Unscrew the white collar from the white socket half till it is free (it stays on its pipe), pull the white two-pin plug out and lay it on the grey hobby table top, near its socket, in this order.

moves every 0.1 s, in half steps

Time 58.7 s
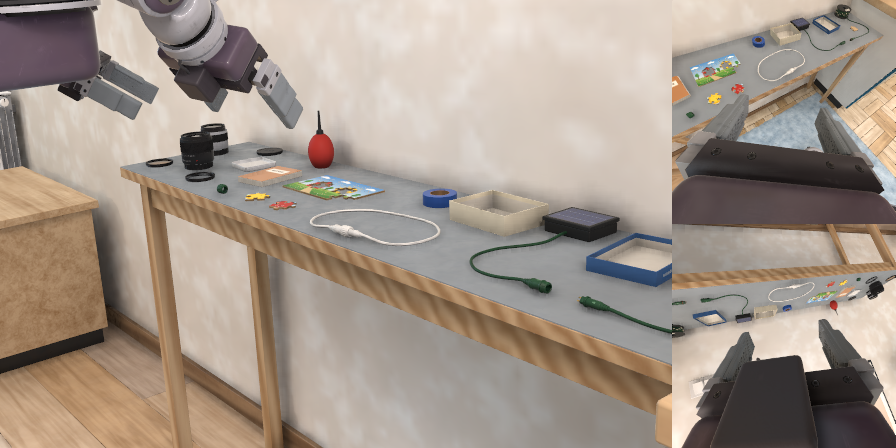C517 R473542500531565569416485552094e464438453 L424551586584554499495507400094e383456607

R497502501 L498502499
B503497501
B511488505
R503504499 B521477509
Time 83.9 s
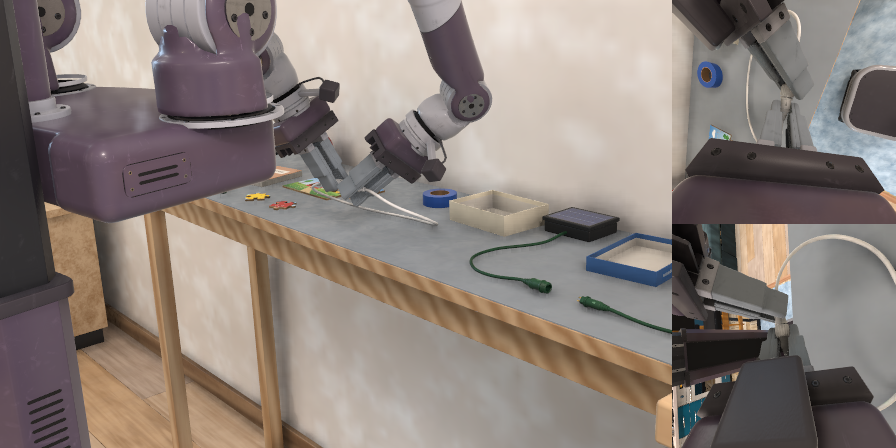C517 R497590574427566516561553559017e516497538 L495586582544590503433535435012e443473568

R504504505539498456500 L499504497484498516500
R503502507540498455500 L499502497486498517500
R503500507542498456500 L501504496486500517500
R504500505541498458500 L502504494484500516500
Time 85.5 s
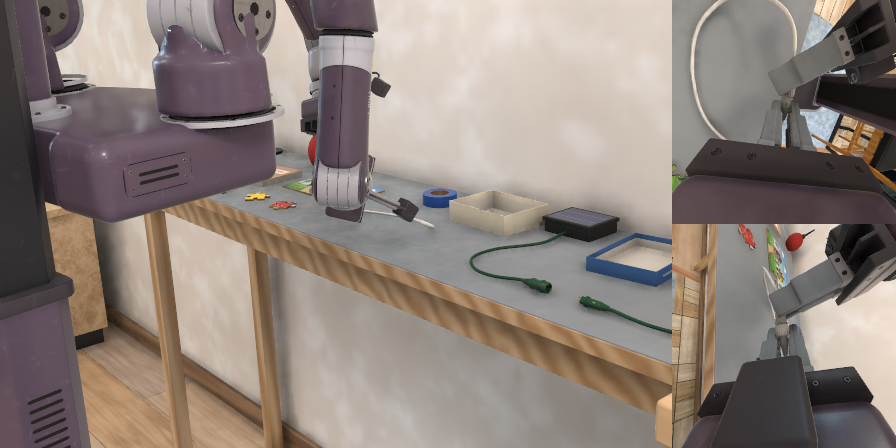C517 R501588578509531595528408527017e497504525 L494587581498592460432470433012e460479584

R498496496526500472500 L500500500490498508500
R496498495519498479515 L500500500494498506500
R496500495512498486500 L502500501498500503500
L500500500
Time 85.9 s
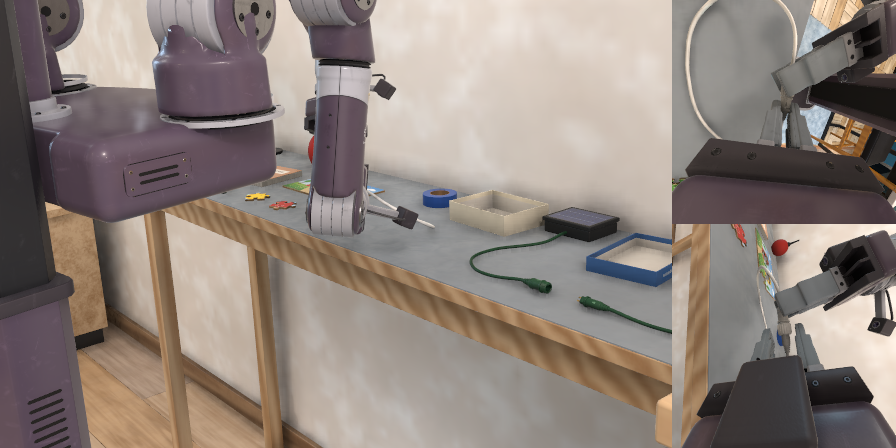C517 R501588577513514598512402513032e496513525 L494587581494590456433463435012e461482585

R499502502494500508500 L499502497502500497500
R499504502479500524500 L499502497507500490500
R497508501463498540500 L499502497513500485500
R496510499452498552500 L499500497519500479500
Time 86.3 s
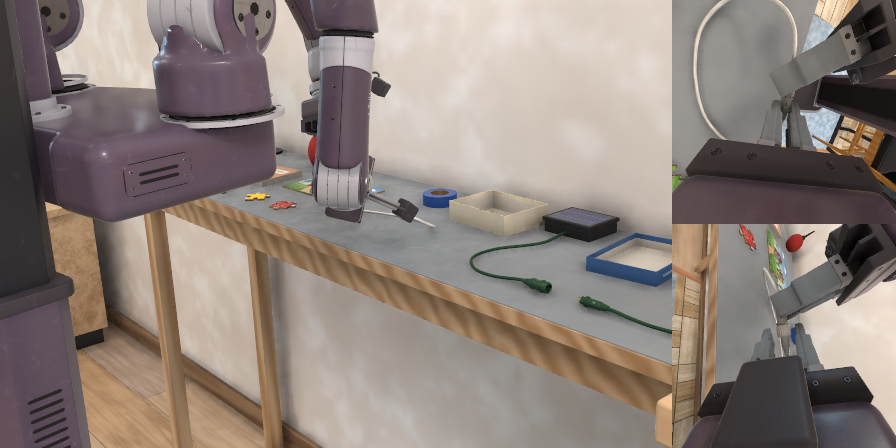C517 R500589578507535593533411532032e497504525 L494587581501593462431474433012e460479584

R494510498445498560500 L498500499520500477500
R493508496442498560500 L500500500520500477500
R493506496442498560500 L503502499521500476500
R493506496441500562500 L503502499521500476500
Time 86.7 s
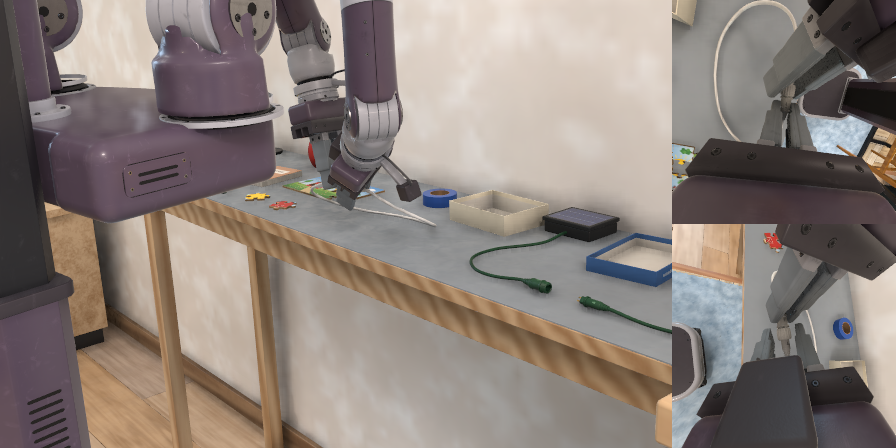C517 R499590577486566574561446559032e501485525 L495587581516596476428494430012e458472580

R494506494444500558500 L501500498520500477500
R497504493447498553500 L501500498519500479500
R494504494451498551500 L500500500518500481500
R493504493451498551500 L499502502518498481500
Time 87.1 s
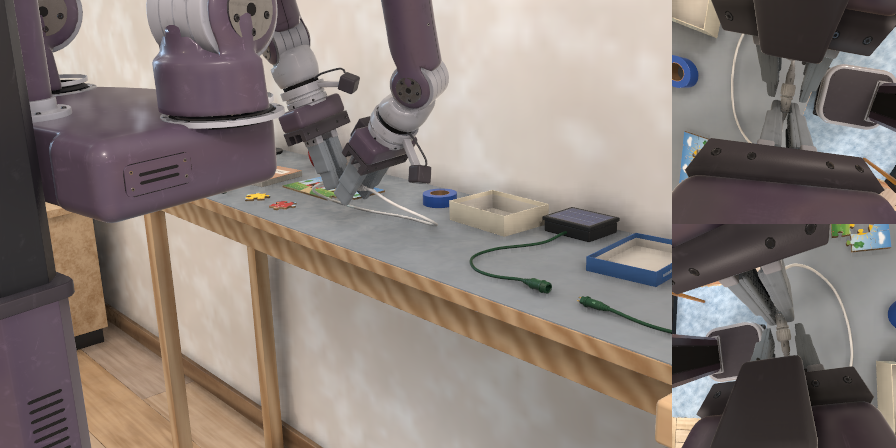C517 R498590576453578542572506569032e509481532 L495586582531595491430517431012e456468577

R491502492450498553500 L498502499521498480500
R492502490447498556500e519524515 L497502501522500479500e468502469
R492500490445498557500 L496504499522500479500
R494500491446498558500 L497504501522500479500
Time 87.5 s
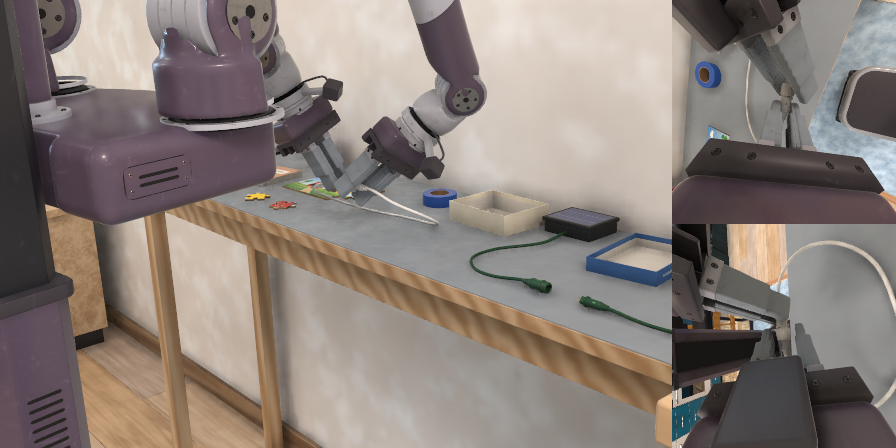C517 R497589574424564512558559556032e516493538 L495586581546589505434538435012e450470571

R496500492452498552500 L497502501520500482500
R493500496463500540500 L497500501515500486500
R492500497474500531500 L497502501511500491500
R492498497487500520500 L497504498506500494500
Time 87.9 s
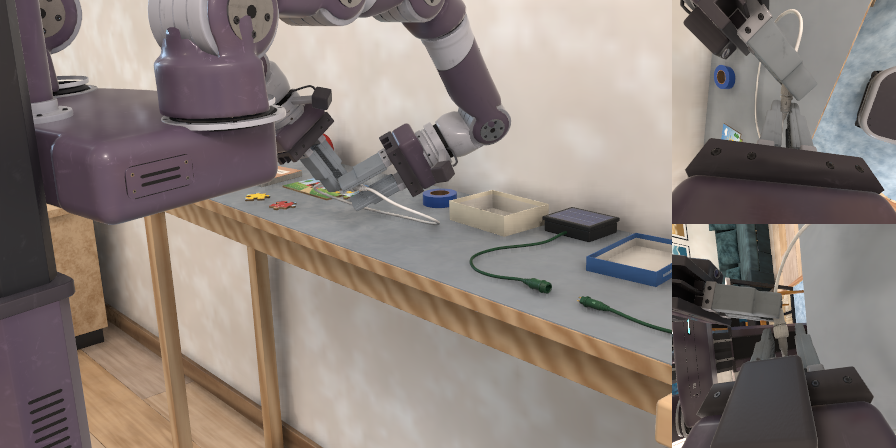C517 R497589573410543497539584538032e519513540 L496586582554583513438550440012e443474565

R494500498 L495502497
hold
hold
hold
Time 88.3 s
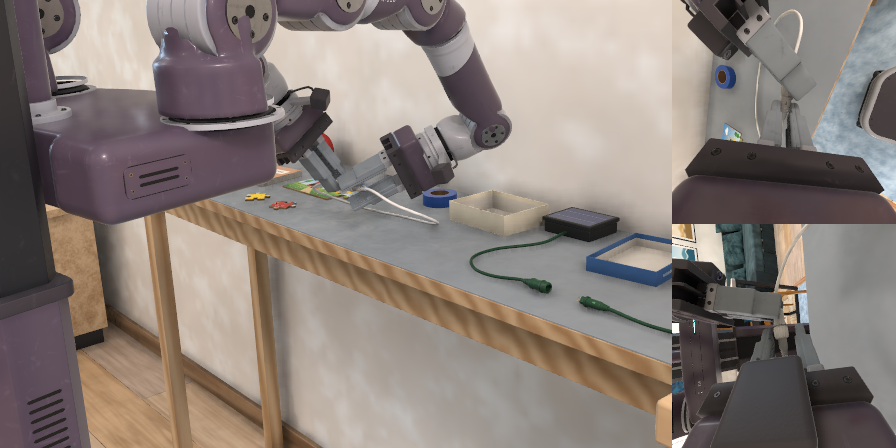C517 R496589573409542497538585537032e519516540 L495586582554583514438550440012e439476564

hold
R498500499500500500468
L498502499
hold
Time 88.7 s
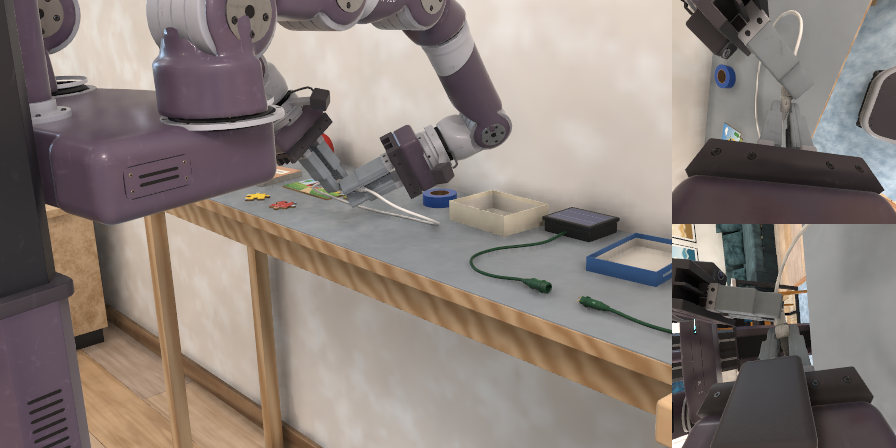C517 R496588573409542497538585537017e519516540 L495586582554583514438550440012e439476564

hold
R500504500504500493500 L498502499499500502500
R499504502516502484500 L497502498494500506500e485496497
R502504501525502474500 L497502498490500510500
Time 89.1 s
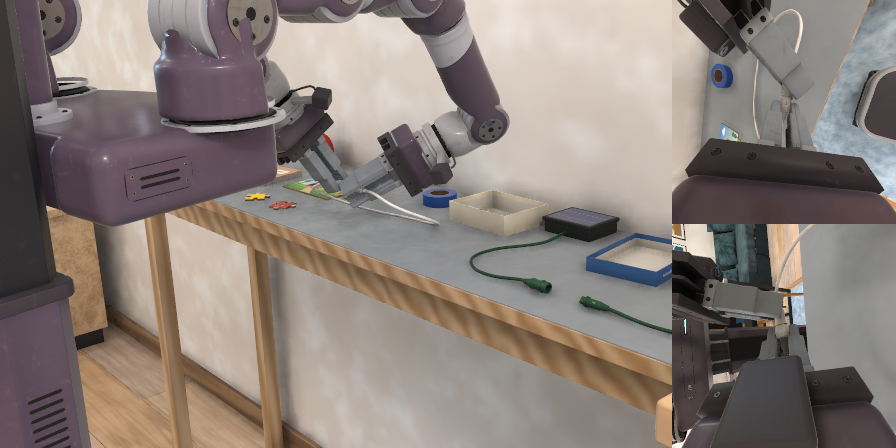C517 R497589574412548502544579543017e519512540 L495587582552585511437547438012e438476564

R503504502533500462500 L498502496488500514500
R505504503539498456500 L498502496486500517500
R506504506541498458500 L499504497483500518500
R504502508542500456500 L499504497483500518500
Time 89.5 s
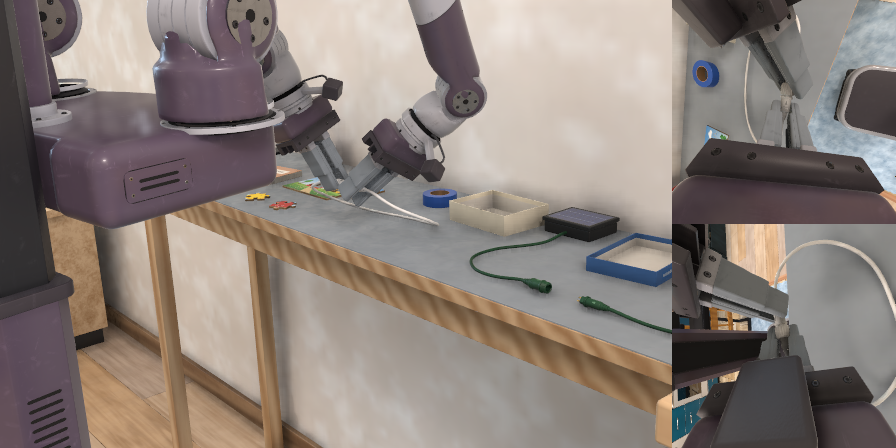C517 R497590574428568517562551560017e516494537 L495586582543590503433534434012e446472569

R503502507540500455500 L499506497486500517500
R503500507539500456500 L499506494486500517500
R501498506541498458500 L499506494484500516500
R504498505542498456500 L500506493484500516500
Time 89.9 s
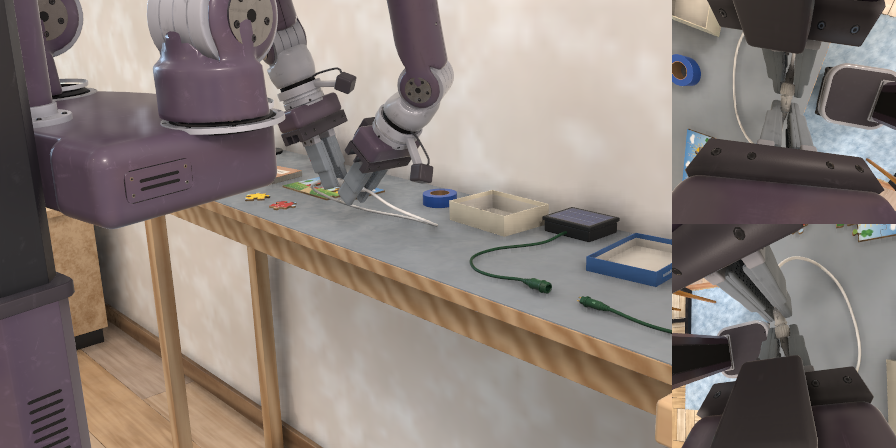C517 R499590575456579543572502569017e510482533 L495586582530595490429515431012e454468576

R504498505542498456500 L499508494485500514500
R501498506542498456500 L497508493487498515500
R501496506542498456500 L496508495486498517500
R502494504542498456500 L498506496486500517500
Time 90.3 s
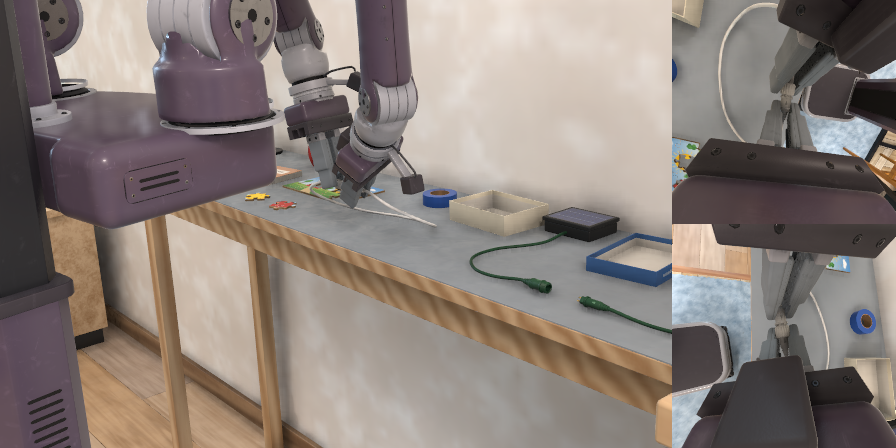C517 R499590576481572567566459563017e505481529 L494586581518596478429497430012e456470579

R504494505542498456500 L499506497487500515500
R504494505542498456500 L500506500487498515500
R503494502541500453500 L498506499485498514500
R502494501541500453500 L498504499485500514500
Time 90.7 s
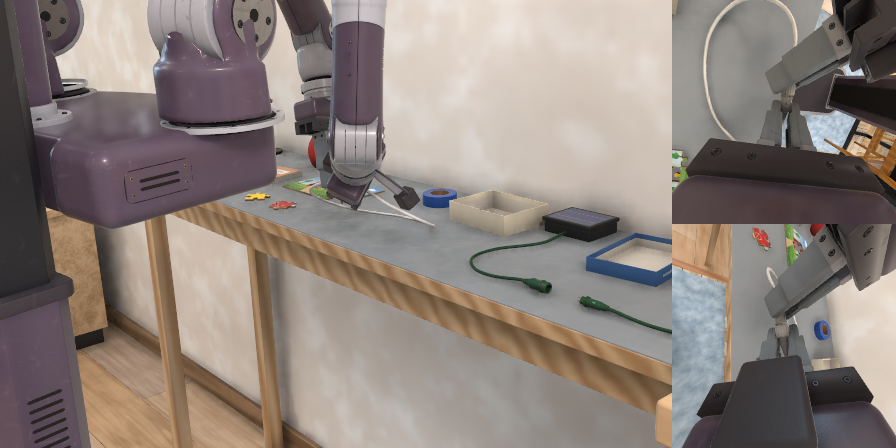C517 R500589577501551586546423544017e501491528 L494587581506594467430480432012e458475581

R500494500542498456500 L498502499485498514500
R501494498538498458500 L500502500487498513500
R499496497535500463500 L501502498488498511500
R498498496529500469500 L500502500490498510500
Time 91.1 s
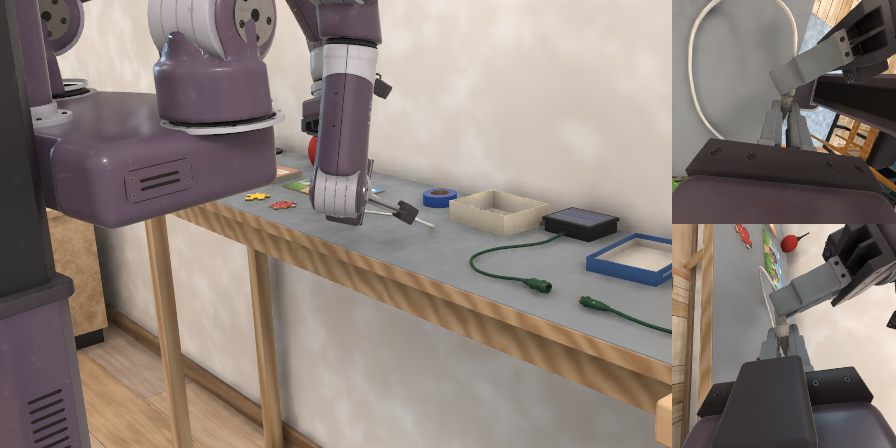C517 R501588578512523597521404520017e499507529 L494587581496591458433466434012e460480584

R498498496521500476500 L500500500493500507500
R496498495513498485515 L500500500496500502500
hold
hold
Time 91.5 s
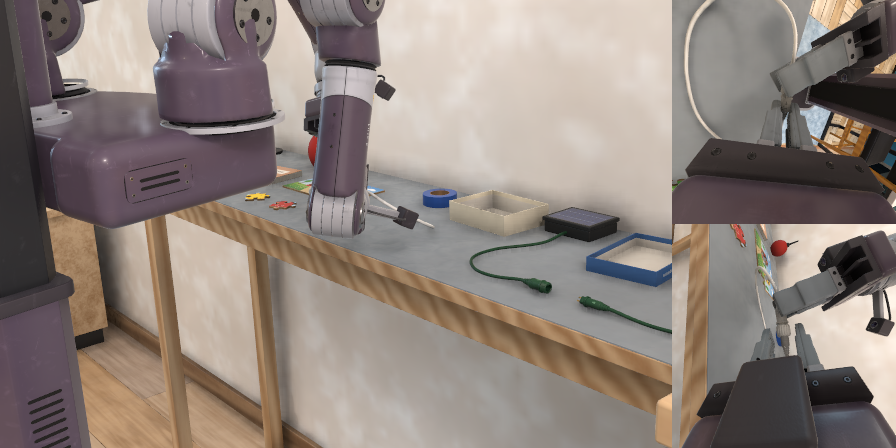C517 R501587577513514598512402512032e499513528 L494587581494589456434463435012e461483585

L500500500
R499504502496500507500 L500500500501500498500
R499506502481500521500 L498502499507500493500
R499508502465500537500 L499502497512500486500
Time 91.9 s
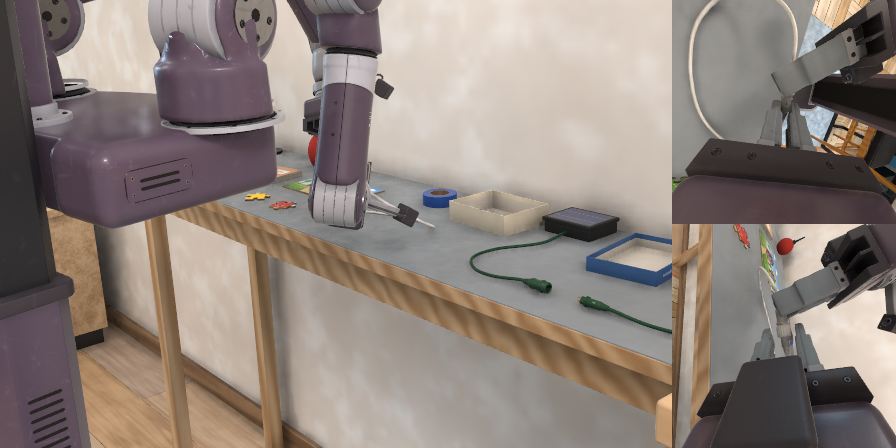C517 R501588578511525596523405522032e499510528 L494587581497591459432468434012e460481584

R497508498454500551500e512394501 L499500497518500481500e493476493
R495510497446500558500 L499502497520500477500
R493510496444498561500 L501500498523500477500
R492508494444498561500 L500500500523500477500
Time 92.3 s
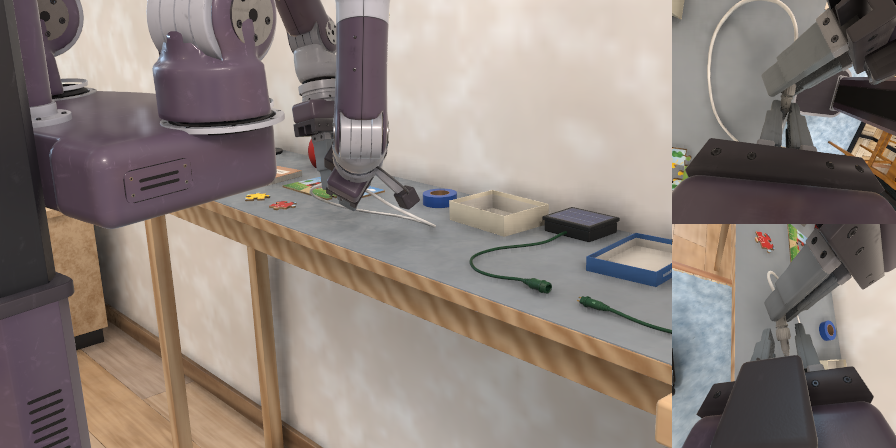C517 R500589577492560579557438553032e502490528 L495587581512596473429490430012e458474581

R493506493442498560500 L501500498521500476500
R494504494444498558500 L503500499520500477500
R496504495446498555500 L503502499519500479500
R496504495449498550500 L502502501519500479500
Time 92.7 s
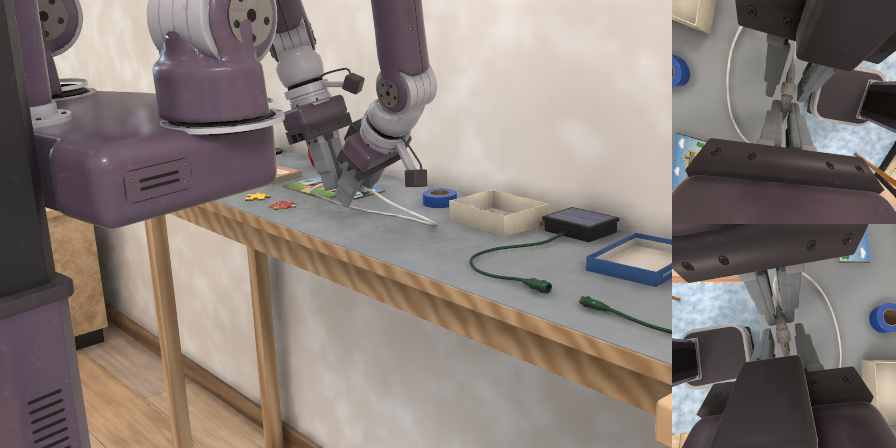C517 R499590576466577554571484568032e507480531 L495587581526596486429509430012e456469577

R493504493452498550500 L499500502518500481500
R491504492452498550500 L497502501518500481500
R492502490451498551500 L497502498518500481500
R492500490447498556500e517534511 L497504498521500480500e473504472
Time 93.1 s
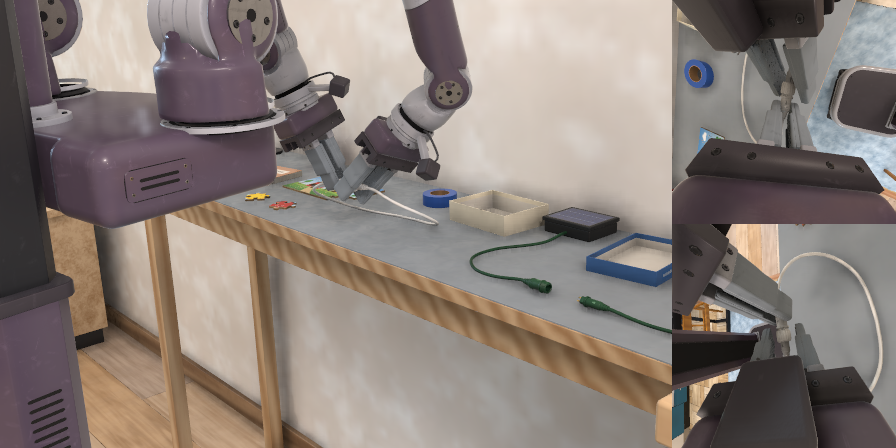C517 R498589575434572522566541563032e514487536 L495586581540592500432530433012e451469572

R494498491447500556500e529590522 L496504499522500479500e490498486
R494500494450498556500 L496504502521500480500
R494500494459498547500 L498504503517498485500
R493498496469500535500 L499500502513498487500
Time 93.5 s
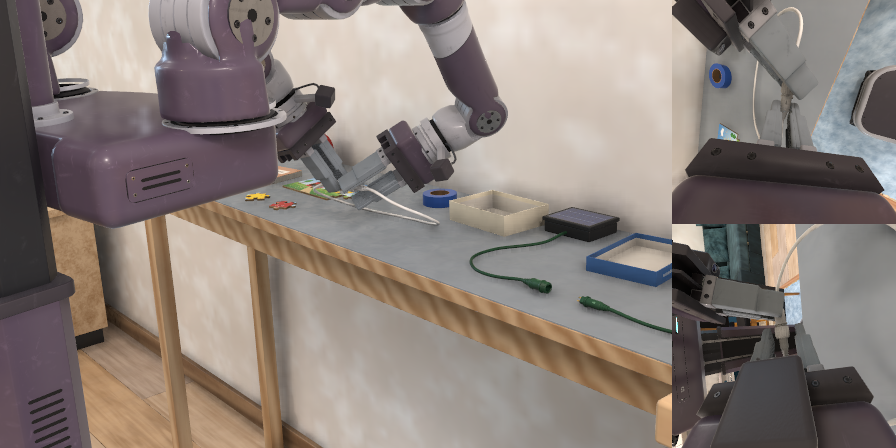C517 R497589573413548500544580542032e518508540 L496587582552585512437547438012e449472569

R492498497482502524500 L495502497510500492500
hold
hold
hold
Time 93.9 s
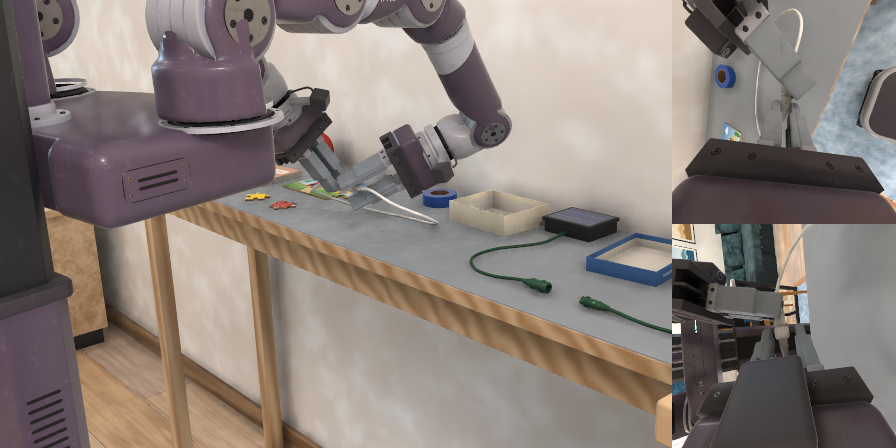C517 R496588573409542498538585537032e519515540 L495586582554583514438550440012e438477563

L498504499
hold
hold
hold
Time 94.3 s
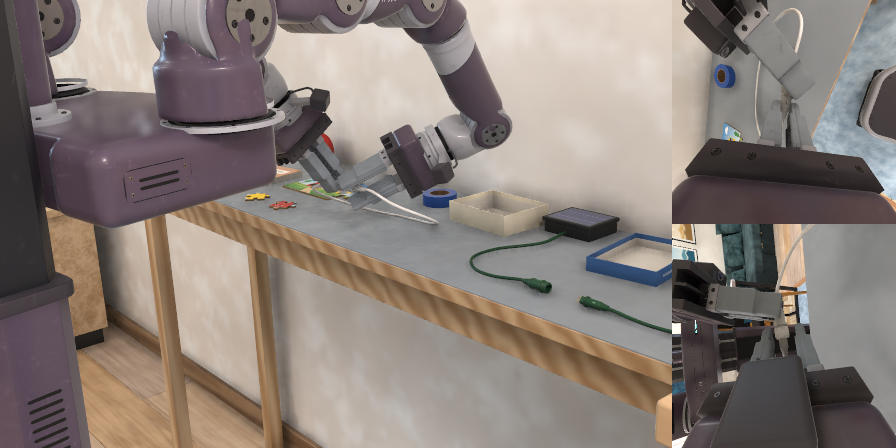C517 R497588573409542498538585537032e519515540 L495586582554583514438550440012e437477562

hold
R500502500500500500468e502492501 Le486498495
R498502499
hold
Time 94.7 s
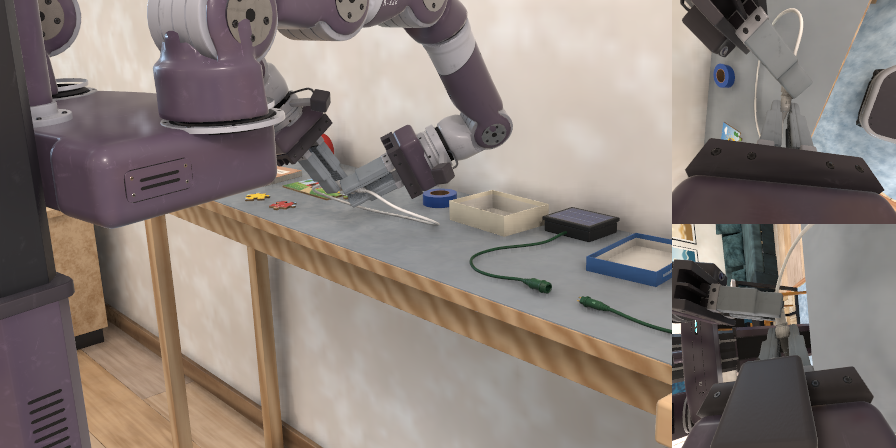C517 R497588573409542498538585537017e519515540 L495587582553583514438550440012e436478562

hold
R500504500504498493500 L501502498497500501500
R499504502514498483500 L501502498492500504500
R499506502526500472500 L499502497489500509500
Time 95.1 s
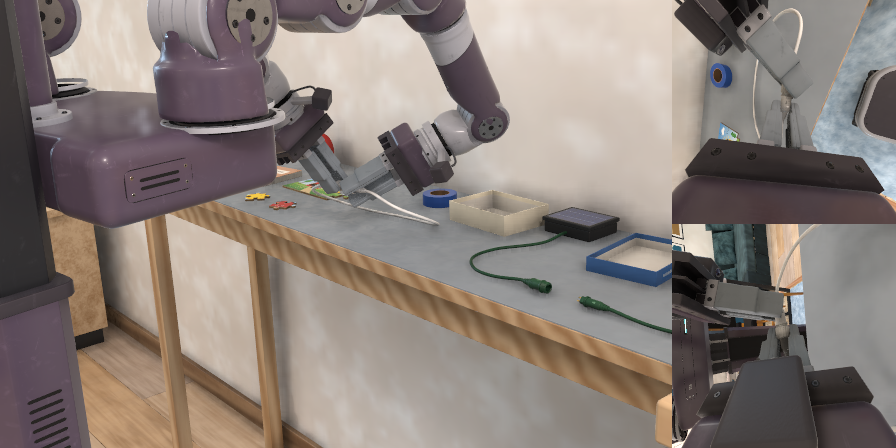C517 R497589574413549501545578543017e519511540 L495587582551585511437546438012e437477563

R501506503535500463500 L499500497485500514500
R502506504538498458500 L501502496484500516500
R501506506539498456500 L502502497484500516500
R500504507542500456500 L501502496484500516500
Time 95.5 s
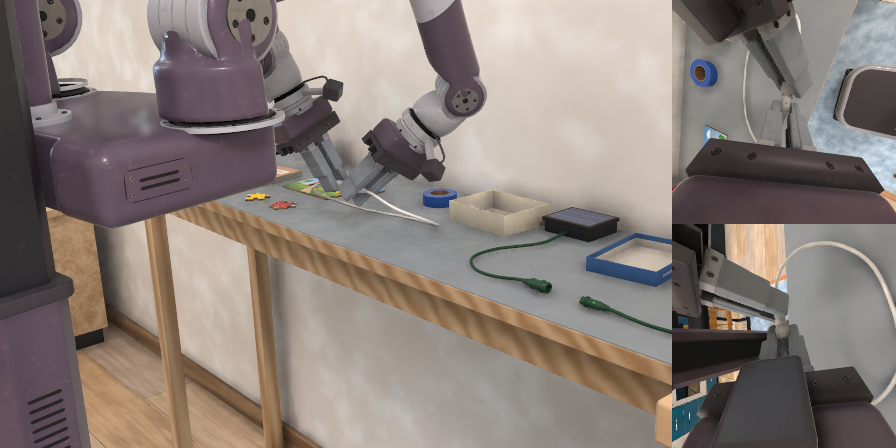C517 R498590574432570520564545562017e516493538 L495587582541591501432531433012e446472569

R500502507542500456500 L501502496484500516500
R502502508542498456500 L502504494484500516500
R502502508541498458500e471456483 L502504494484500516500
R500500507541500458500 L500506493483500515500
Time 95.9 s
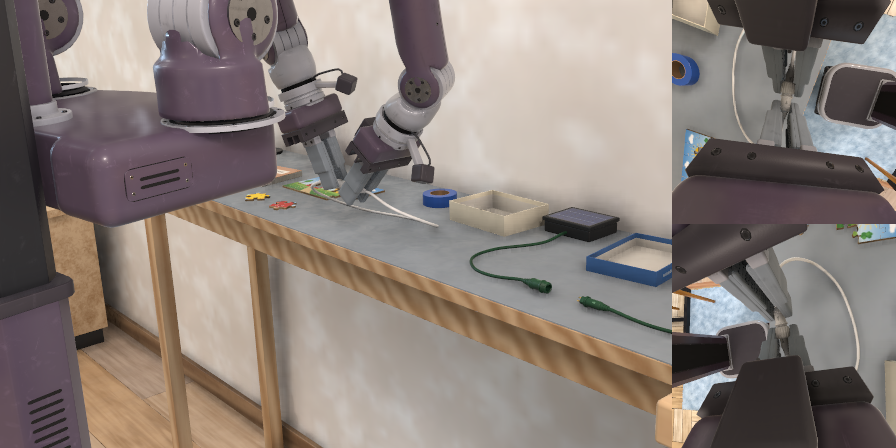C517 R499590575456579544572502570017e511481534 L495586582529595490429514431012e455468576

R501498506542500456500 L498506492484500513500
R500498507542498456500e467494480 L498506492485500514500
R500498507542498456500 L499504494486500517500
R501496506542498456500 L499504494486500517500
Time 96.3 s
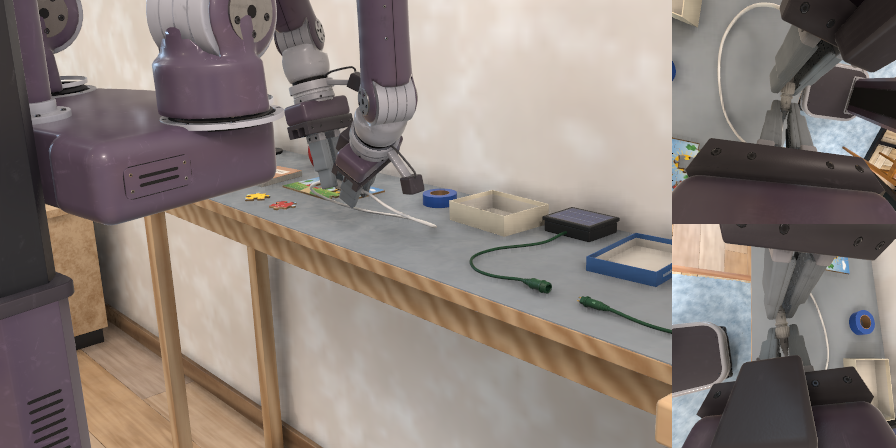C517 R499590576481571567566458563017e506481530 L494586581517596478428497431012e457470579

R503498507542498456500 L501506496485498514500
R503496507542498456500 L499506497485498514500
R501496506541498453500 L499504497485500514500
R501494503541498453500 L499502497485500514500
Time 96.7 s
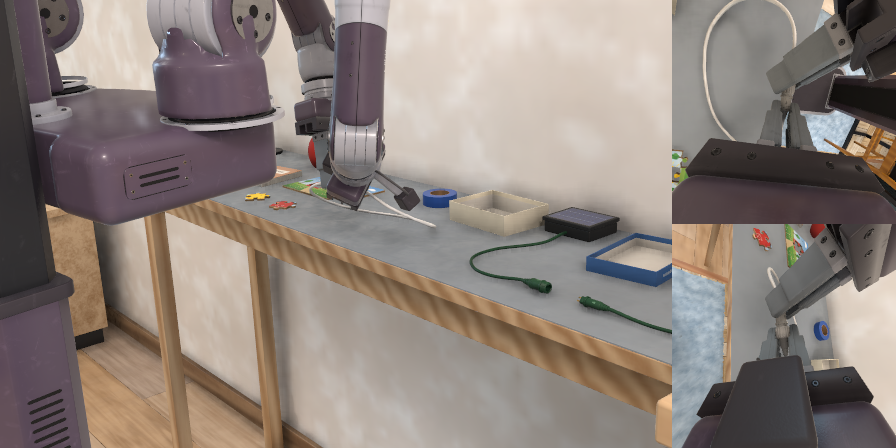C517 R500589577501550587545423544017e503491530 L494587581505594467430480432012e458475582

R499494502542500456500 L499502497485500514500
R499496502538500458500 L499502497485498514500
R497496501533498462500 L499502497488498511500
R496498499527498470500 L499500497490498508500
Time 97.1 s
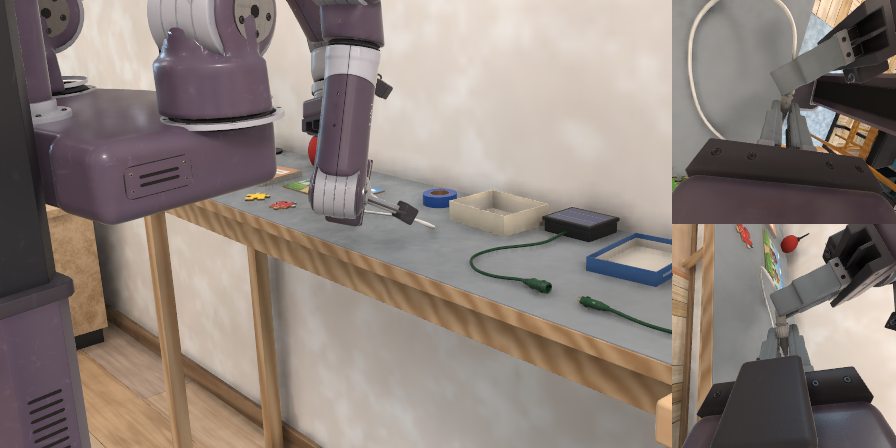C517 R501588578512523597521404520017e501507531 L494587581496591458433466434012e460480584

R496498499522498479500 L501500498491500506500
R496500499512498486515 L501500498495500504500
R496502499504498493500
hold
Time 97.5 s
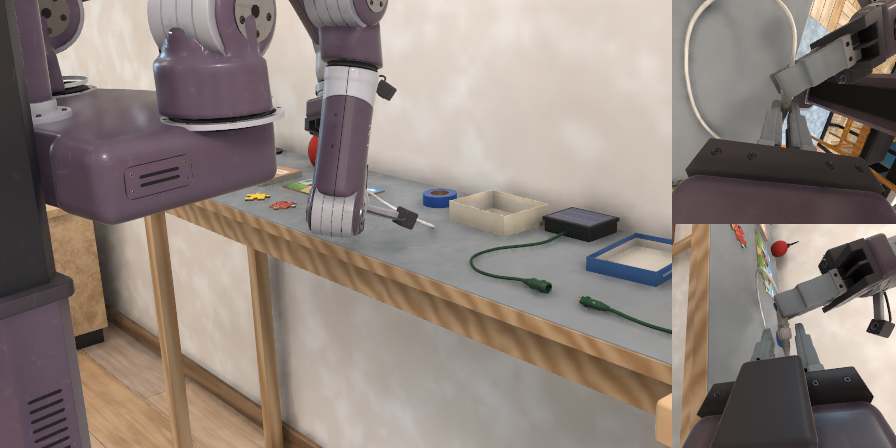C517 R501587578512514598512402512032e500514530 L494587581493589455434463435012e461483585

hold
R500502500493500507500 L498502499502500497500
R500506500480500523500 L498502499508500491500
R498508499464500539500 L498502499513500485500
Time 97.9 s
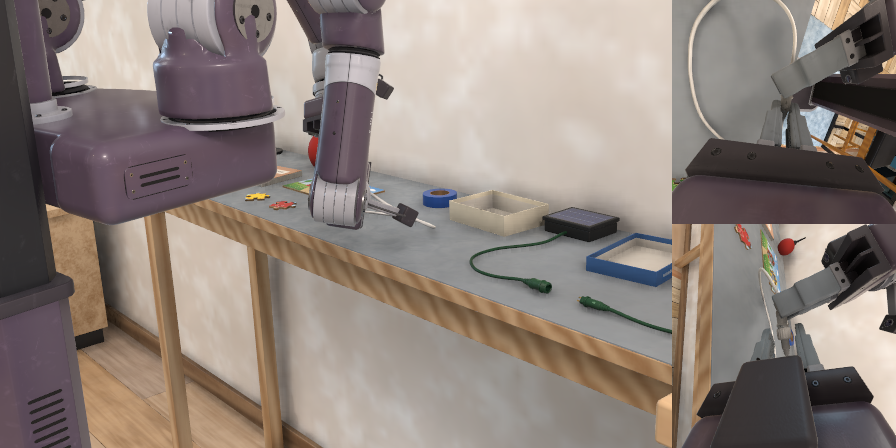C517 R501588578510525596523405523032e501510530 L494587581498591459432468434012e461481585

R497508498454500551500 L499500497518500481500
R495508497446498558500 L499500497520500477500
R494508494442498560500 L500500500520500477500
R494508494441498562500 L500502500522500479500
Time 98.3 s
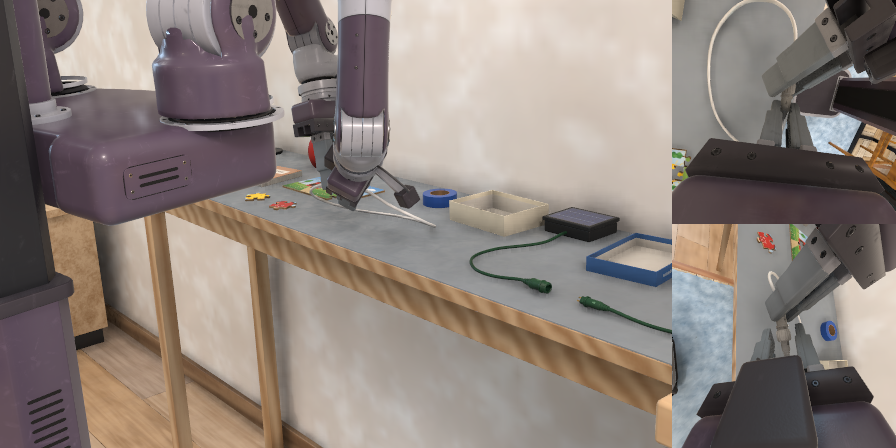C517 R499589577491561578557439555032e503489529 L495587581513595473429489431012e458474581

R494506494441498562500 L503502499523500477500
R496504492444498558500 L503500499520500477500
R497504491446498555500 L501500498517500478500
R496504492448498552500 L500500500519500479500
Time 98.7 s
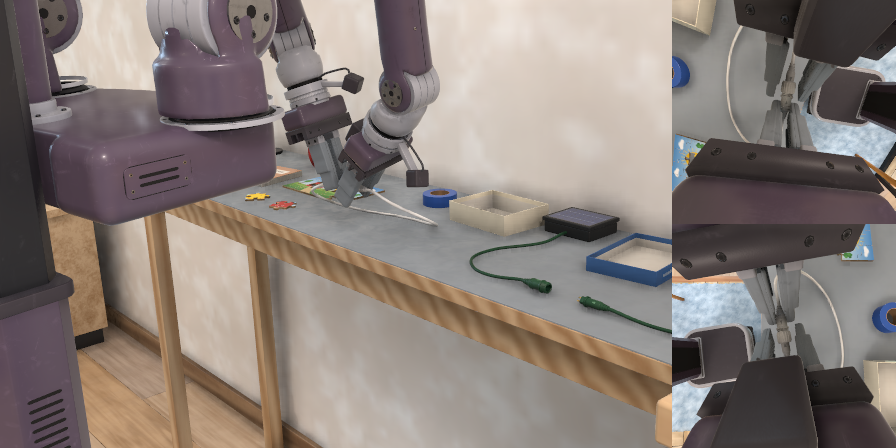C517 R499590576460578549572493570032e508480531 L495587581528595487429511431012e456469577

R496504492449498550500 L499502502519500479500
R494502491451498551500 L498502499519500479500
R493502488449498555500e517524511 L498502499521500480500e469502471
R493500488445498557500e529582522 L496504499522498479500e482498483
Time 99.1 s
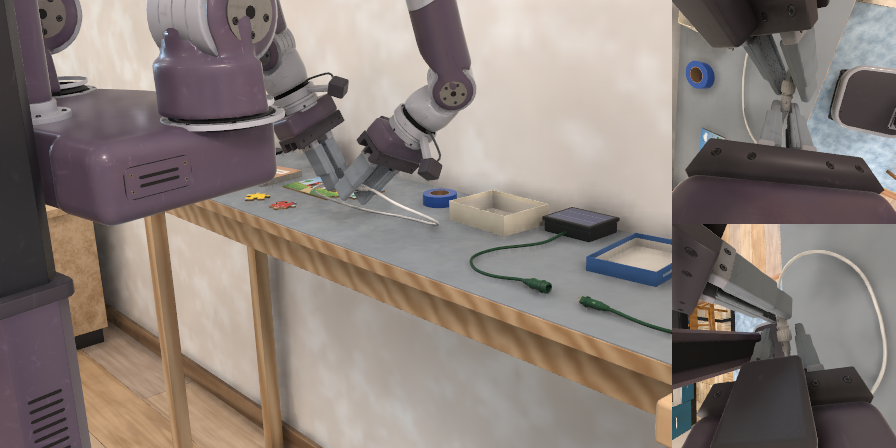C517 R498589574432570520564544562032e515488536 L495586581541591500432531434012e452469572

R494500491446498558500 L496504499521498480500
R496500492451498551500 L498504503520500482500
R496498492462500542500 L501500503517500485500
R493498496473500533500 L497502501512500489500
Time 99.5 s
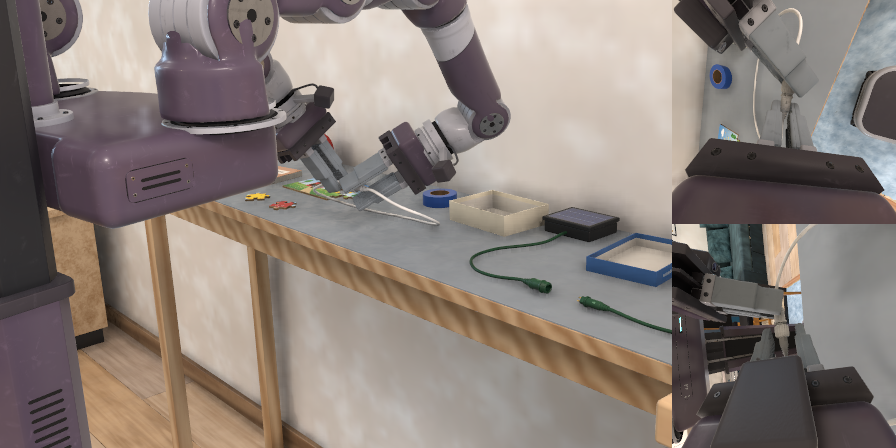C517 R498589573412547499543581541032e519509539 L496587582552584511437547439012e449472569

R492498497485500519500e503536502 L495502497507498493500e403532454
Re500514500
hold
hold
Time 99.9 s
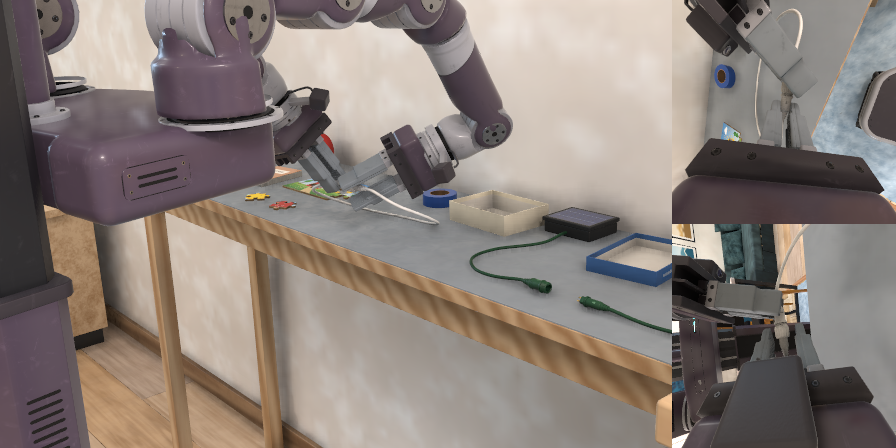C517 R497588572409542497538585537032e519515539 L495586581554583514439550439012e438477563

hold
R500502500
R498500499500500500468
hold
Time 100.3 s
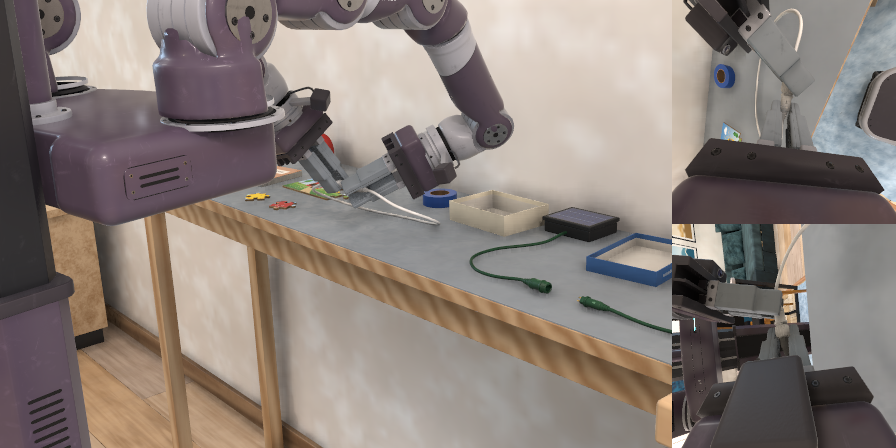C517 R497589573409542497538585537018e519515539 L495587582554583514439550439012e438477563

hold
hold
R500502500503500499500
R502504501510500492500 L498502499497502505500
R503504502520502482500 L498502499493502510500
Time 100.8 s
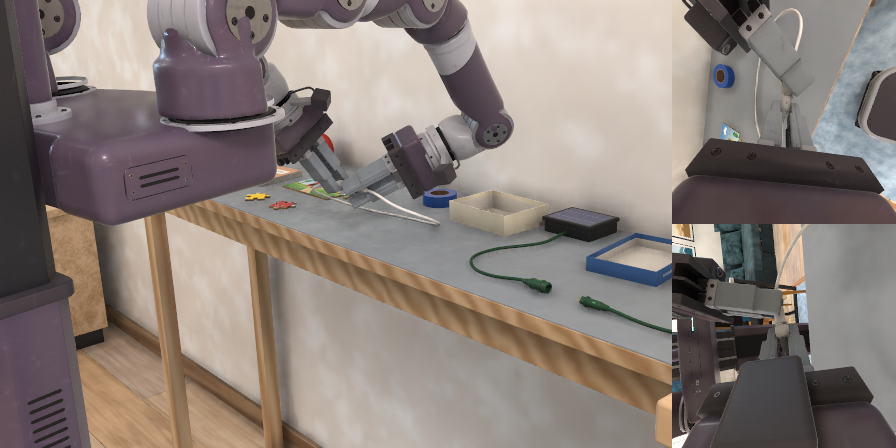C517 R497589573410544498540583539017e519514539 L495587582553584513438549439012e438477563

R505504503529502469500 L497502498489502512500
R505506503537500460500 L497504498485502514500
R504504505540500455500 L498504496486500517500
R506504506540500455500 L498504496485500519500
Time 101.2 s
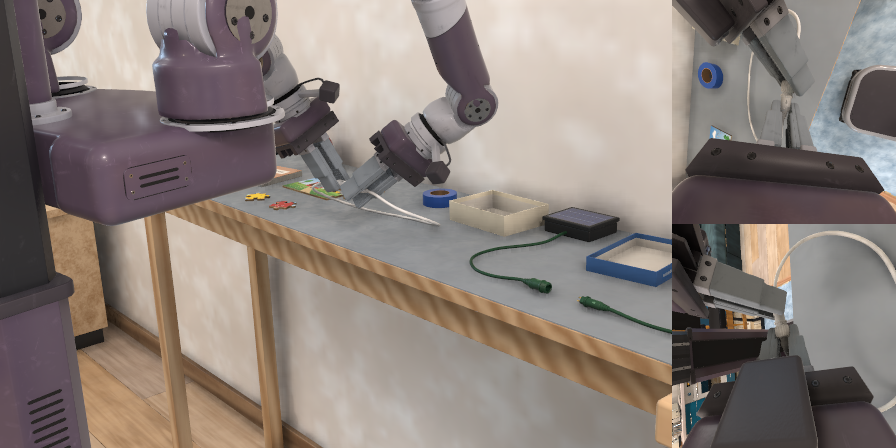C517 R498590574425564514559557557017e517496537 L495586582544590504433536435012e445472568

R504502505542498456500 L498504496485500519500
R504502508541498458500 L498506496486500517500
R503500507541500458500 L499506494484500516500
R503498507542500456500e478452485 L497506493484500516500e518490512
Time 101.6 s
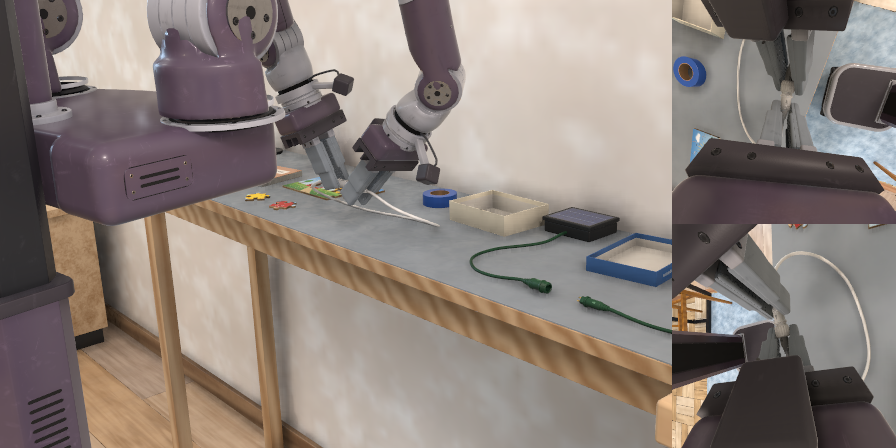C517 R499591575448577537571515568017e512483533 L495586582532594493429519432012e454468576

R504496505542498456500 L497506493486500517500
R503496507542498456500 L497506493486500517500
R501498506542500456500 L496508495486500517500
R504496505542500456500 L498508496487500515500
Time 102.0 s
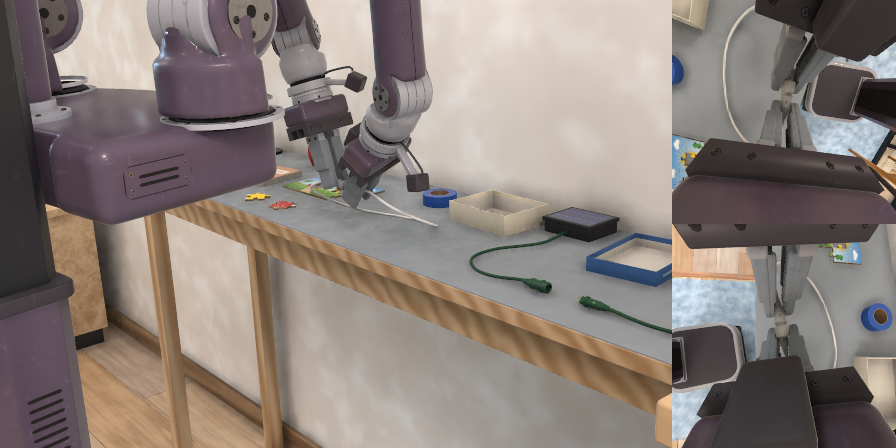C517 R500590575474575561569470566017e508481530 L495586582520596481428502431012e456470578

R504496505540498455500 L498506496485500514500
R502496504540498455500 L498506496485500514500
R502496504542500456500 L499504497485500514500
R503494502542500456500 L499502497485498514500
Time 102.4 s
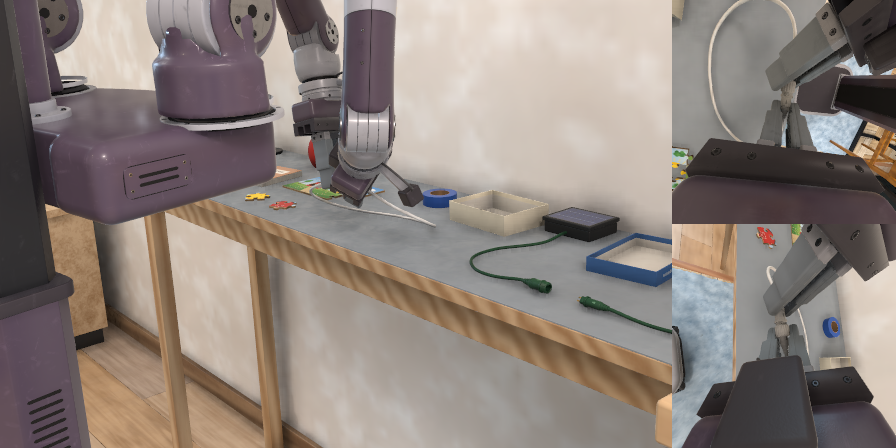C517 R501590577496557582553432550017e504489530 L494587581508595470429485432012e458474581

R502494501540500455500 L499502497485498514500
R500496500539500456500 L498502499485500514500
R497496501536498461500 L498502499487500513500
R498498499532498466500 L498500499489500512500
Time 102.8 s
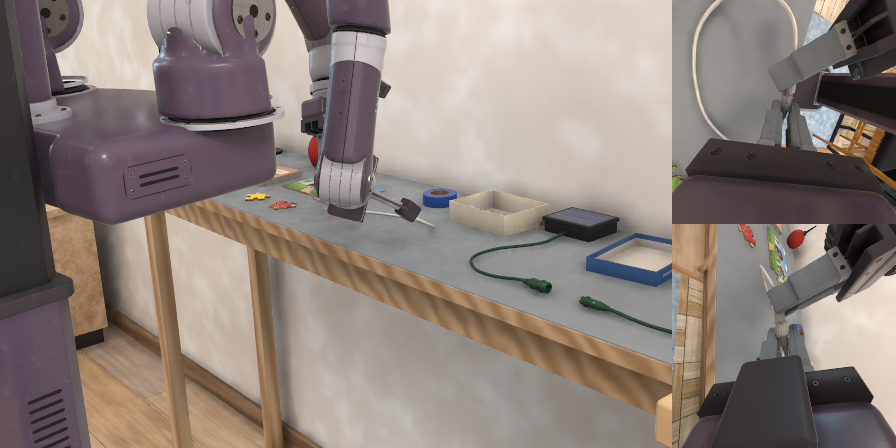C517 R502588577510530595527407526017e503505531 L494587581497592460431469434012e460480584

R497498498525498474500 L500500500492498509500
R497500498517500482515 L500500500494498506500
R495502497510500490500 L500498500496500502500
hold
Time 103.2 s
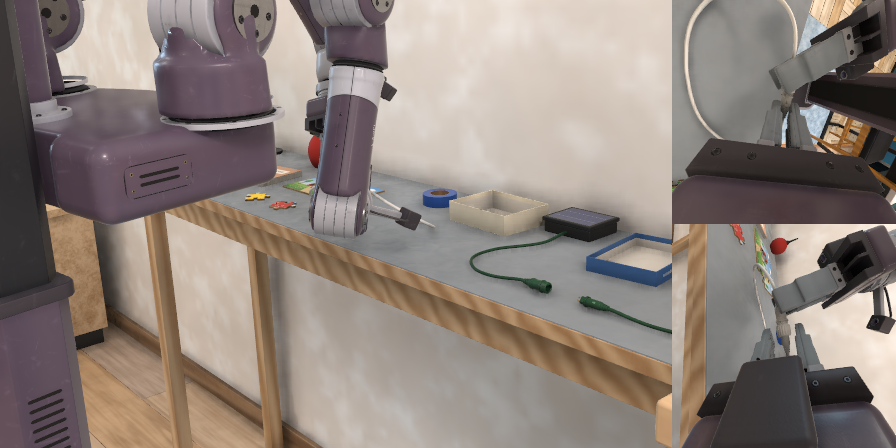C517 R502587577513514598513402512032e502514531 L494587581493589455434462436012e461483585

R497504501489498512500 L500502500503500495500
R499506502474498528500 L500502500510500490500
R497508501461498544500 L499502497516500484500
R497510498450498556500 L499500497519500479500
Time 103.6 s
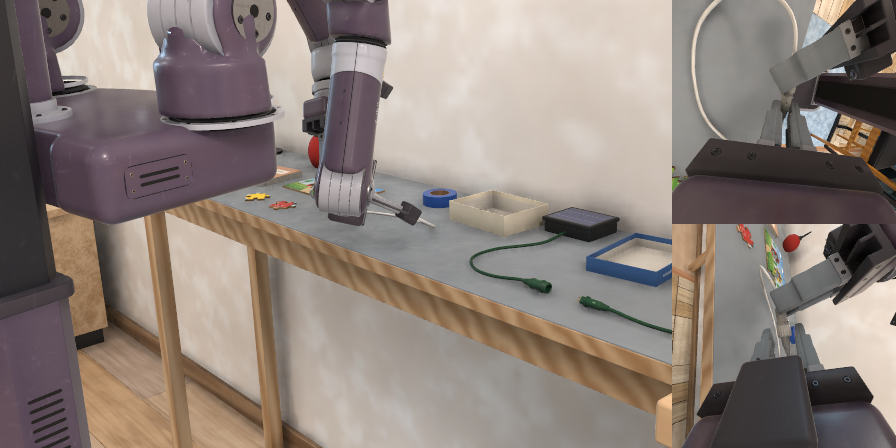C517 R502588577508532594530409528032e503504531 L494587581499592461431471434012e460479584

R493510496445498560500 L498500499521500476500
R493508496442498560500 L500502500521500476500
R493506496441498562500 L501502498521500476500
R493504493441498562500 L503500499520500477500
